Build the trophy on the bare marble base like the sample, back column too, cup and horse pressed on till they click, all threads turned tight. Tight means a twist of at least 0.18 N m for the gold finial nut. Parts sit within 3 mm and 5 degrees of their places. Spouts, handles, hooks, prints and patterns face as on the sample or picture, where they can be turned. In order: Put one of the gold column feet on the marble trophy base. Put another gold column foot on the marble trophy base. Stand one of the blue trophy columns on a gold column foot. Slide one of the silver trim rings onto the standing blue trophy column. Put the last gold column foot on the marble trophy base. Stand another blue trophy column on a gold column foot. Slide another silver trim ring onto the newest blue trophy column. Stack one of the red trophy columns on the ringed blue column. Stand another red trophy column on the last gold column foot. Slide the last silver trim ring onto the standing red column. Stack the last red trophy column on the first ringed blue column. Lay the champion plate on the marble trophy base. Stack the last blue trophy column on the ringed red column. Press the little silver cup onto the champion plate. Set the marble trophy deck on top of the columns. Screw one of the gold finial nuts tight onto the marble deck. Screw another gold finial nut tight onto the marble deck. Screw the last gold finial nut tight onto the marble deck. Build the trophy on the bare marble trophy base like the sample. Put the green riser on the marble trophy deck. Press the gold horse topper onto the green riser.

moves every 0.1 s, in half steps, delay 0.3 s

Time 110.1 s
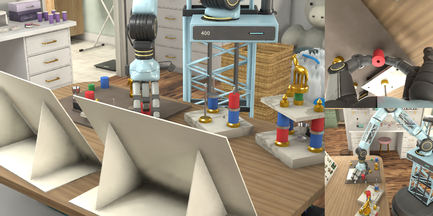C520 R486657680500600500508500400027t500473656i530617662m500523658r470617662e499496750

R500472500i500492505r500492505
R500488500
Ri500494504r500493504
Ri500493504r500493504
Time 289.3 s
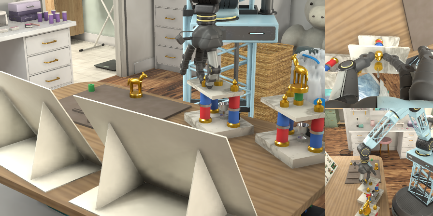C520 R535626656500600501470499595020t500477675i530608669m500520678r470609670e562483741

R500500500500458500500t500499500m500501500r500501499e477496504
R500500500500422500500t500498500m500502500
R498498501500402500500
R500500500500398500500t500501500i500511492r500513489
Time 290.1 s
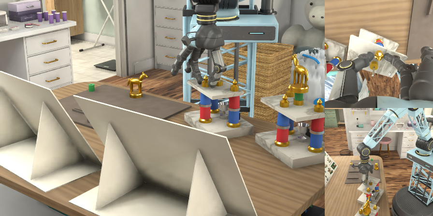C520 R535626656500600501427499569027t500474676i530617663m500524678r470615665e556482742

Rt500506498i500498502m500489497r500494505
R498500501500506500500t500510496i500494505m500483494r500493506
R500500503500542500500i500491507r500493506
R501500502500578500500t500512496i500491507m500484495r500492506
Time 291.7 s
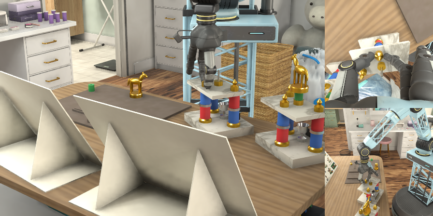C520 R535626656500600501482499598023t500476676i530607671m500523678r470612667e564483741

R500500500500398500500t500505500i500517486m500495500
R498500501500404500500r500510492
R500500500500436500500t500501500m500499500
R500500500500470500500t500505498i500501500m500493497r500499501
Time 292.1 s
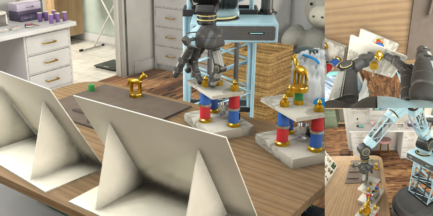C520 R535626656500600501427499569027t500474676i530610669m500524678r470615665e556482742

Rt500509496i500495505m500486495r500493506
R501500502500506500500t500512495i500493506m500482493r500493506
R500500500500542500500i500493506r500492506
R500500500500578500500i500492506m500482493r500492506
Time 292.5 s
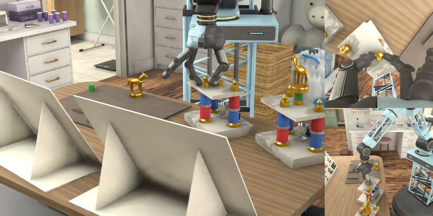C520 R535626655500600501404499528023t500476677i530624657m500523678r470625657e551482743

R500498500500598500500i500492506r500492506e531502496
R500498500499602498500i500492506m500483494r500492505
R500498500499602498500t500511496i500492505r500492505
R501498502500596500500t500509497i500495503m500487495r500495503
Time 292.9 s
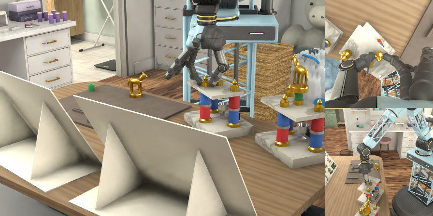C520 R535626656500600501414499552020t500478676i530616664m500521678r470615665e554482742

R500498500501564502500t500503499i500501499m500495499r500502499
R500498500500530500500t500499500i500506496m500501500r500505497
Rr500505497
R500498500500496500500t500499500m500501500
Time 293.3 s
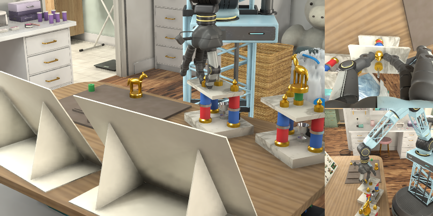C520 R535626656500600501462500593020t500478675i530607671m500521678r470607670e561483741

R500498500500460500500
R500500500500422500500t500498500m500502500
R498500501500400500500
R498500501500398500500t500502500i500513489m500498500r500514489
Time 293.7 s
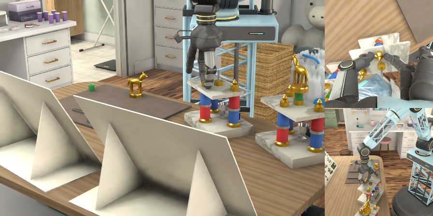C520 R535626656500600501482499598024t500476676i530612668m500523678r470611668e563483741

R501500502500398500500t500505500m500495500
R500500500500404500500e457496509
R500500500500436500500t500500499i500504497m500499500
R498500501500470500500t500504498i500500501m500493497r500499500
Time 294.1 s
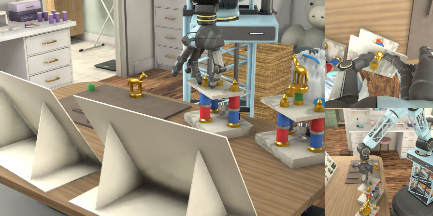C520 R535626656500600501427499569026t500474676i530615665m500524678r470614665e556482742

Rt500508497i500493506m500486495r500496504
Rt500512496m500482493r500493506
R500500500i500492506r500492506
Rt500512496i500492506r500492506
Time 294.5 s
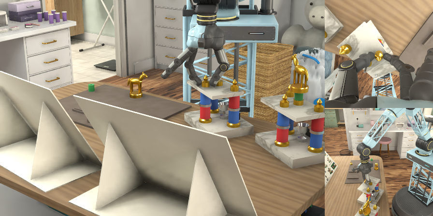C520 R535626655500600501404499528023t500476676i530625656m500522679r470625657e550482743

Ri500492506r500492506
Ri500492505r500492505
Ri500492505r500492505
Ri500492505r500492505
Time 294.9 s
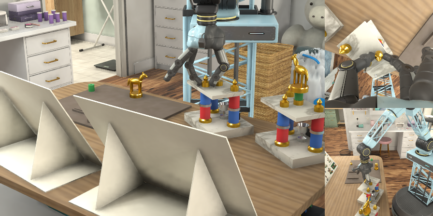C520 R535626656500600501404499526020t500477675i530617663m500520678r470616664e550482743

R500500500500506500500i500492505r500492505
R500500500499540498500i500492504r500492504
R500498500499578498500
R500498500500598500500i500496502
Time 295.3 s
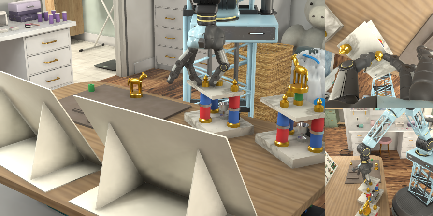C520 R535626656500600501404499527020t500478675i530605671m500521678r470606671e550482743

R500498500500602500500i500496501r500496501
R500498500500602500500
R500498500500596500500t500508497i500499500m500487495r500499501
R500498500500564500500t500503499i500502500m500496499r500502500
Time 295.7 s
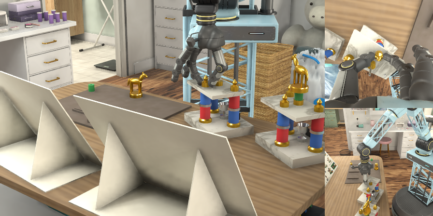C520 R535626656500600501425500567020t500478675i530598675m500520678r470598675e555482742

R500496500500530500500t500499500i500503499m500501500r500502499e507500499
Rr500501499
R500498500500494500500t500499500m500501500
R500500500500458500500
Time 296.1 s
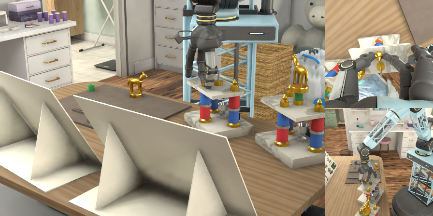C520 R535626656500600501477499597020t500478676i530595676m500521678r470596676e563483741

R500500500500422500500t500497500m500502500
R498500501500402500500m500503500
R500500500500398500500t500501500i500527482m500497499r500527482
R500500500500398500500t500507498i500523485m500489497r500524485e454496508
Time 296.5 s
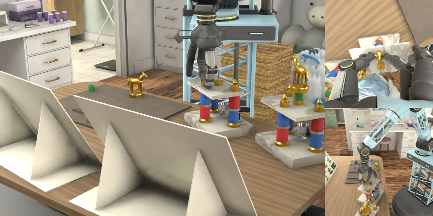C520 R535626656500600501473499596024t500476676i530597675m500523678r470597675e562483741

R500500500500404500500t500512496i500510494m500483494r500510494
R500500500500436500500t500499500i500509493m500501500r500509493
R500502500500470500500t500503499i500505496m500496499r500505496
Rt500507498i500498501m500489496r500498501
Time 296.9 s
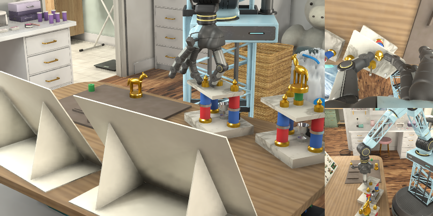C520 R535626656500600501416499554024t500476676i530616664m500522678r470616664e554482742

R500500500499506498500t500511497i500492506m500482494r500492506
R501500502499542498500i500492506m500484494r500492506
R501500502500578500500i500492505r500492505
R500500500500598500500i500492505r500492505
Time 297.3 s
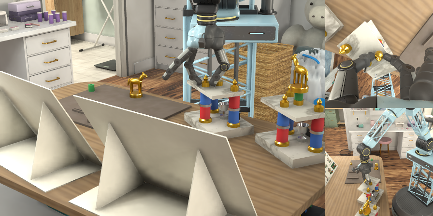C520 R535626655500600501403499526022t500477675i530621660m500521677r470621660e550482743

R500500500500602500500i500492505m500484494r500492505
R500500500500602500500i500493504r500492505
R500500500500596500500t500507497m500488496r500495503e536506492
R502498499500564500500t500503499i500501499m500496499r500501499
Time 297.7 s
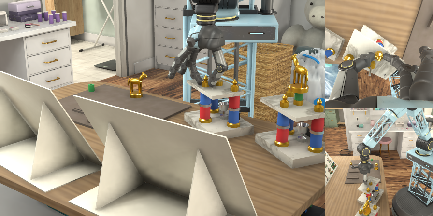C520 R535626655500600500425500567020t500478675i530610667m500521677r470610667e555482742

R500498500500530500500t500499500i500505497m500501500r500505497
hold
R500498500500494500500t500499500
R500498500501458502500t500499500m500500499
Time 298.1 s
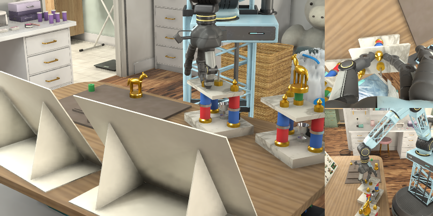C520 R535626656500600500480500598021t500477675i530604671m500521677r470604671e563483741

R500500500501422502500t500498500m500501500
R500500500500402500500
R500500500500398500500t500501500i500516489m500500501r500516488
R498500501500398500500t500504500m500496500
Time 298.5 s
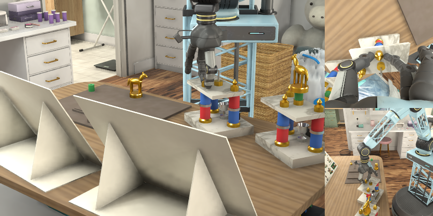C520 R535626655500600501472499596024t500476676i530609668m500523677r470609669e562483741

R500500500500404500500m500496500e454496508
R500500500500436500500t500504500m500495500
R500500500500470500500t500502500m500496499r500501500
R501502502t500506497i500497502m500490496r500497503
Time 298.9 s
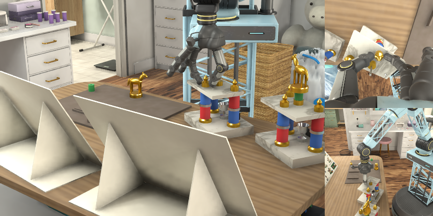C520 R535626655499600501416499554024t500476676i530621660m500523678r470620660e554482742

R500502503499506498500t500510496i500493506m500483493r500493506
R498500501499542498500t500510496i500493506m500482493r500493506
R501500502500578500500t500511496i500492506r500492506
R503500500502598499500i500492506r500492506
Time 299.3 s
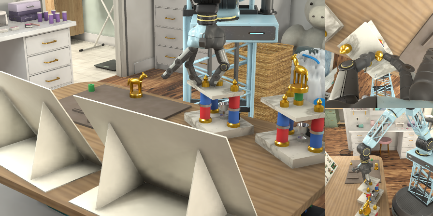C520 R535626655499600501403499526022t500477676i530624657m500522678r470625657e550482743

R500500500500602500500i500492506r500492506
R500500500500602500500i500492505r500492505
R500498500500596500500t500508497i500495503m500488496r500495503
R502498499500564500500t500503499i500501499m500496499r500501499
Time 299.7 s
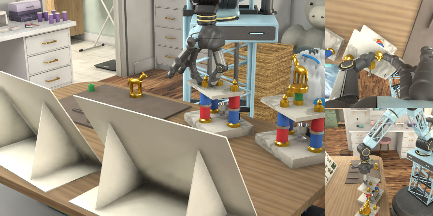C520 R535626656500600501425500566020t500478675i530614666m500521677r470614665e555482742

R500498500500530500500t500499500i500506496m500501500r500506496
R500498500
R500498500500496500500t500499500r500503498
R500498500500460500500t500499500m500500499
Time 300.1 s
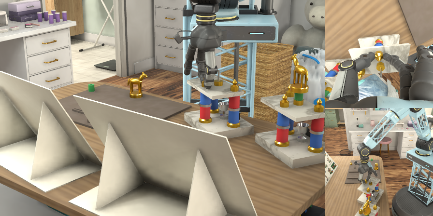C520 R535626655500600501479499598020t500477675i530607670m500521678r470608670e563483741

R500500500500422500500t500498500m500502500e463494509
R498500501500400500500t500497500
R498500501500398500500t500501500i500512490r500512490
R500500500500398500500t500504500
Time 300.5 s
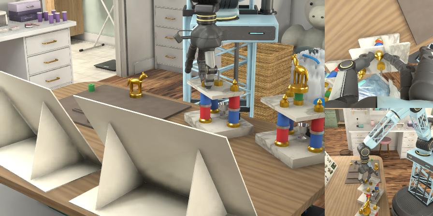C520 R535626656500600501473499596024t500476675i530612667m500523678r470613666e563483741

R500500500500404500500i500510492
R500500500500436500500t500504500r500504497
R501502502500470500500t500502499i500501500m500496499r500501500
Rt500506498i500496503m500490497r500496504
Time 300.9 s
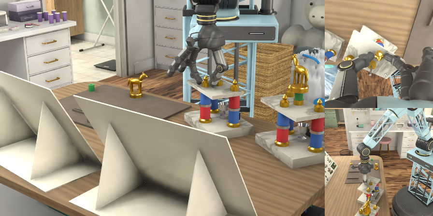C520 R535626656500600501416499554026t500475676i530621660m500524678r470621660e554482743

R498500501500506500500t500509496i500492506m500484494r500493506
R498500501500542500500t500509497i500492506m500484495r500493506
R500500500500578500500t500511496i500492506r500492506e523500496
R500498500500598500500i500492506r500492506
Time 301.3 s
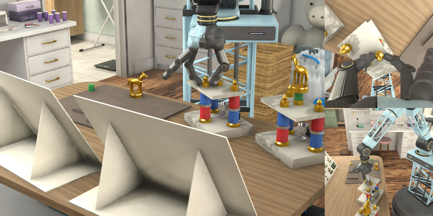C520 R535626655500600501403500526021t500478675i530623658m500523677r470624658e551482743

R500498500500602500500i500492505r500492506
R500500500500602500500i500492505r500492505
R500498500500596500500t500508497i500495503m500489496r500495503
R500498500500564500500t500503499i500502499m500496499r500501499
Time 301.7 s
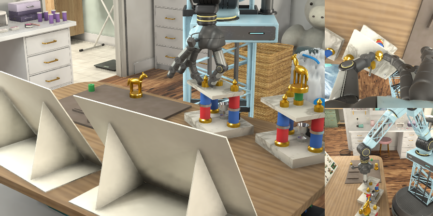C520 R535626655500600501419499559020t500478675i530615665m500521677r470616664e555482742

R500498500500530500500t500499500i500505497m500501500r500506496
hold
R500498500500502500500t500499500r500503498
Rt500499500m500501500
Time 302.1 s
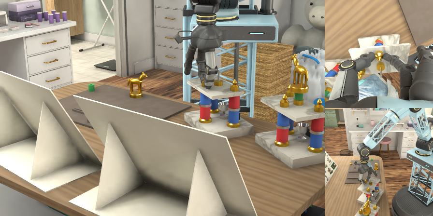C520 R535626655500600501476499597020t500478675i530607670m500521677r470607670e563483741

Rt500498500m500502500
hold
Rt500498500i500502499r500502499
Rt500498500i500507495r500507495
Rt500498500i500509493r500508493
R500500500500494500500i500509493r500507494
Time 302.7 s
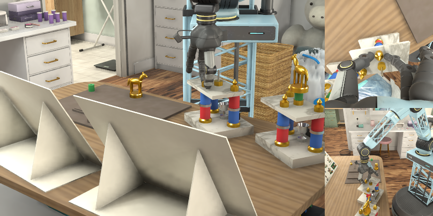C520 R535626655500600501483499599026t500475676i530611667m500524678r470613666e563483741

R501500502500460500500i500507495m500501500r500506495
R500500503500422500500
R498500501500402500500i500501499
R498500501500398500500t500501500i500501499m500499500r500500499
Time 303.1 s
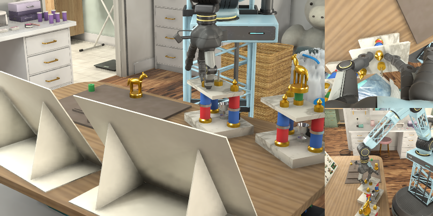C520 R535626655500600501479499598029t500473676i530622660m500525678r470621660e563483741

R500500500500398500500t500504500i500502498m500496500e453496510
R500500500500404500500
R500500500500436500500t500504500m500496500
R501502502500470500500t500499500m500496500
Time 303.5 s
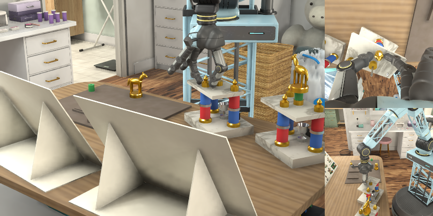C520 R535626656500600501427499569029t500473676i530622659m500525678r470624658e557482742

R501502502t500502499i500502498m500496499r500505496
R500502500499506498500t500506498i500499501m500490496r500502498
R500500500499542498500t500511496i500495504m500484493r500497502
R500500500500578500500i500492506m500484494r500493505
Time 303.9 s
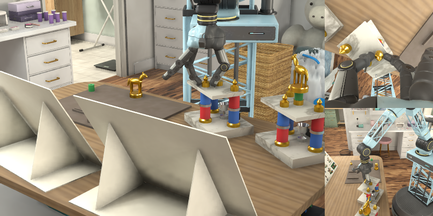C520 R535626656499600501403499526024t500475676i530622659m500522678r470619662e550482743

R502500499500598500500t500511496i500491507r500494505
R502498499500602500500i500492506r500497502
R500498500500602500500t500510497i500492505r500499501
R500498500500596500500t500507498i500497502m500488496
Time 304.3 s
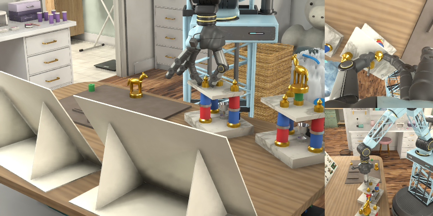C520 R535626656500600501419499559020t500477675i530615665m500521677r470611668e553482743

R500498500500564500500t500503499i500503498m500496499r500501500e521502497
R500496500500530500500t500500499i500506496m500501500
Rt500499500
R500498500500496500500m500501500
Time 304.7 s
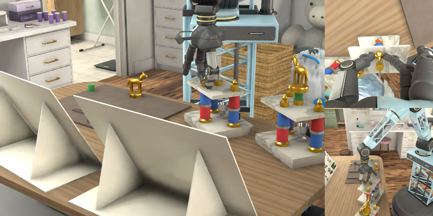C520 R535626656500600501476499597021t500477675i530608670m500521677r470609669e562483741

R500500500500460500500t500499500
R498500501500422500500t500499500m500501500
R498500501500400500500
R500500500500398500500t500500501i500511491m500499500r500516487
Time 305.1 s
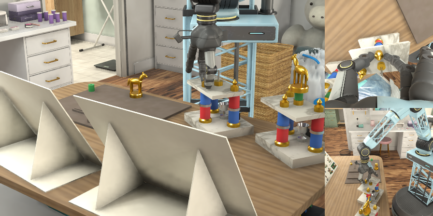C520 R535626656500600501479499598024t500476675i530613666m500523678r470609670e563483741

R500500500500398500500t500499500m500496500
R500500500500404500500i500509492r500513489e457496509
R501500502500436500500t500499500m500499500
R500502500500470500500t500503499i500501499m500496498r500503498
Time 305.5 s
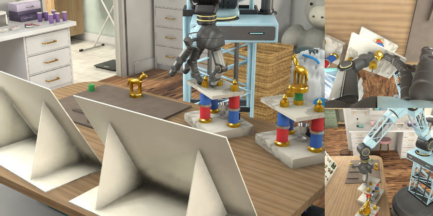C520 R535626656500600501421499562025t500475676i530619662m500523678r470616665e556482742

Rt500507498i500494505m500490496r500499501
R500502500499506498500t500511497i500493506m500484494r500495504
R500500500499542498500t500510497i500492506m500483494r500492506
R500500500500578500500t500510497i500492506r500492506
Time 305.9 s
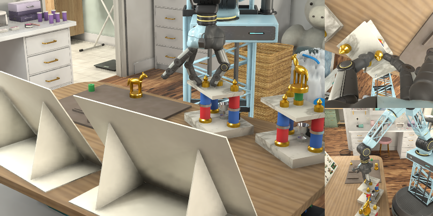C520 R535626656499600501404499527024t500474675i530624657m500522678r470622659e550482743

R502500499500598500500i500492506r500492506
R502498499500602500500i500492505r500492505
R500498500500602500500i500492505r500492505
R500500500500596500500t500507498i500495503m500488496r500495503
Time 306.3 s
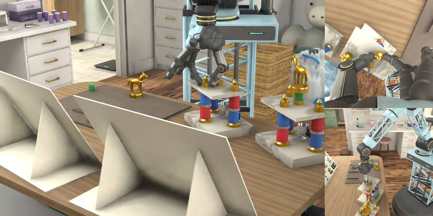C520 R535626656500600501419499559020t500477675i530614665m500520677r470614665e553482742

R500498500500564500500t500503499i500502499m500496499r500502499
R500496500500530500500t500499500i500505497m500501500r500505497
Rr500505497
R500498500500496500500t500499500m500501500
